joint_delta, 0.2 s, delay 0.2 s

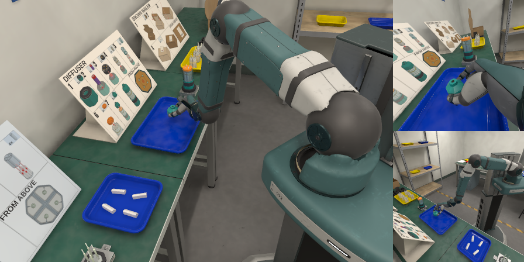R joints 96 71 95 -49 67, 31 -664 56, 49 -65 -57, -80 -60 0, 25, tips 15 19 125, 15 75 126, 6 44 68. Torso joints 742. Base. Camera 471 191 758, -40 -64 -65, -82 57 -5

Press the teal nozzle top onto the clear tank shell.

R525417467616501485t501510499i501490499m500500496 B500500500
